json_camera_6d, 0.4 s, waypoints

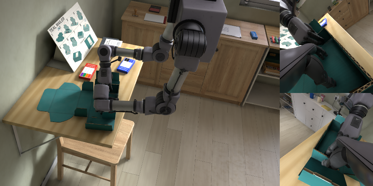R -170 -26 1705, 8 63 77, -6 78 -63, 0, tips 14 37 125, 21 52 125, 5 53 125, -12 43 56, -28 40 51. L -203 72 1622, -18 74 65, -2 66 -75, 80, tips 15 1 125, 25 -96 125, 5 -92 125, -11 -41 64, -27 -38 58. Base. Camera 2133, 10 -75 -66
{"right": {"position": [-0.170, -0.026, 1.705], "rotation": [0.995, -0.004, -0.099, -0.060, 0.775, -0.629], "gripper": 0.000, "thumb": [0.014, 0.037, 0.125], "index": [0.021, 0.052, 0.125], "middle": [0.005, 0.053, 0.125], "ring": [-0.012, 0.043, 0.056], "little": [-0.028, 0.040, 0.051]}, "left": {"position": [-0.203, 0.072, 1.622], "rotation": [0.984, 0.143, 0.103, -0.018, 0.661, -0.750], "gripper": 0.080, "thumb": [0.015, 0.001, 0.125], "index": [0.025, -0.096, 0.125], "middle": [0.005, -0.092, 0.125], "ring": [-0.011, -0.041, 0.064], "little": [-0.027, -0.038, 0.058]}, "base": [0.000, 0.000, 0.000]}

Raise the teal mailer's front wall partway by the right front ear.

{"right": {"position": [-0.168, -0.023, 1.707], "rotation": [0.995, -0.002, -0.098, -0.060, 0.776, -0.628], "gripper": 0.005, "thumb": [0.015, 0.034, 0.125], "index": [0.021, 0.056, 0.125], "middle": [0.005, 0.057, 0.125], "ring": [-0.012, 0.043, 0.056], "little": [-0.028, 0.039, 0.052]}, "left": {"position": [-0.200, 0.080, 1.626], "rotation": [0.986, 0.138, 0.092, -0.022, 0.661, -0.750], "gripper": 0.077, "thumb": [0.015, 0.000, 0.125], "index": [0.025, -0.093, 0.125], "middle": [0.005, -0.093, 0.125], "ring": [-0.012, -0.040, 0.063], "little": [-0.027, -0.038, 0.058]}, "base": [0.000, 0.000, 0.000]}
